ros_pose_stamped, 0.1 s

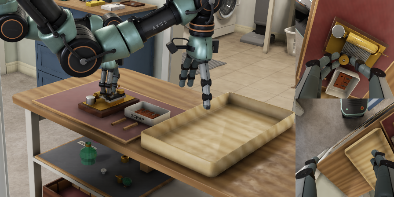R 563 -183 257, 0 1 -100, 0 100 1, 126, tips 0 -75 146, 12 74 147, -12 74 147. L 447 302 80, -1 0 -100, 56 83 0, 25, tips 0 22 145, 12 -21 147, -12 -20 146. Base. Camera 124 -1253 693, 26 89 -37, 96 -27 4
right_pose: {position: {x: 0.5633, y: -0.1832, z: 0.2569}, orientation: {x: -0.002, y: -1.000, z: -0.003, w: 0.001}}
right_gripper: {position: 0.1261}
right_thumb: {thumb_x: 0.0000, thumb_y: -0.0749, thumb_z: 0.1456}
right_index: {index_x: 0.0115, index_y: 0.0737, index_z: 0.1467}
right_middle: {middle_x: -0.0115, middle_y: 0.0737, middle_z: 0.1467}
left_pose: {position: {x: 0.4468, y: 0.3022, z: 0.0799}, orientation: {x: -0.295, y: -0.955, z: -0.001, w: 0.003}}
left_gripper: {position: 0.0248}
left_thumb: {thumb_x: 0.0000, thumb_y: 0.0217, thumb_z: 0.1451}
left_index: {index_x: 0.0115, index_y: -0.0209, index_z: 0.1468}
left_middle: {middle_x: -0.0115, middle_y: -0.0195, middle_z: 0.1463}
base: {forward: 0.0000, left: 0.0000, turn_left: 0.000}

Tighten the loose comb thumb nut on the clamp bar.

right_pose: {position: {x: 0.5635, y: -0.1836, z: 0.2569}, orientation: {x: -0.002, y: -1.000, z: -0.003, w: 0.002}}
left_pose: {position: {x: 0.4467, y: 0.3014, z: 0.0797}, orientation: {x: -0.108, y: -0.994, z: 0.000, w: 0.000}}
left_gripper: {position: 0.0252}
left_thumb: {thumb_x: 0.0000, thumb_y: 0.0223, thumb_z: 0.1451}
left_index: {index_x: 0.0115, index_y: -0.0207, index_z: 0.1467}
left_middle: {middle_x: -0.0115, middle_y: -0.0199, middle_z: 0.1454}
base: {forward: -0.0001, left: -0.0001, turn_left: 0.000}
